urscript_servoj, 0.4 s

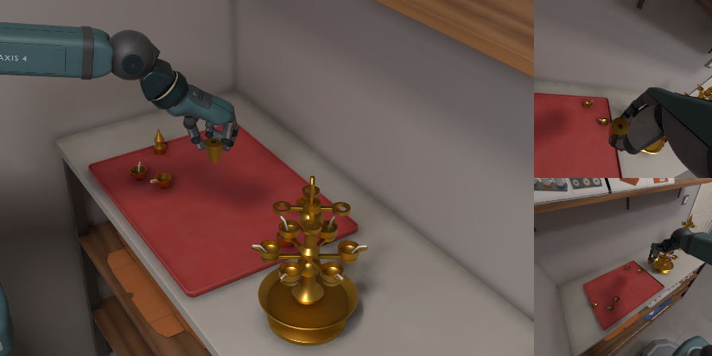R joints 18 -7 107 40 26, 529 -124 244, 17 22 -96, 78 -62 0, 15, tips 15 26 124, 16 67 125, 6 45 62. Torso joints 491. Base. Camera -29 -1129 930, 46 70 -55, 83 -55 0
servoj([0.3170, -0.1155, 1.8612, 0.7034, 0.4495])
rq_move(214)
set_thumb([0.015, 0.026, 0.124])
set_index([0.016, 0.067, 0.125])
set_middle([0.006, 0.045, 0.062])
set_torso([0.491])
set_base([0.000, 0.000, 0.0000])

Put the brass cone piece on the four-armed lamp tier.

servoj([0.4819, 0.0255, 1.5893, 0.8358, 0.4448])
rq_move(254)
set_thumb([0.017, 0.040, 0.120])
set_index([0.018, 0.053, 0.121])
set_base([0.000, 0.000, -0.0002])
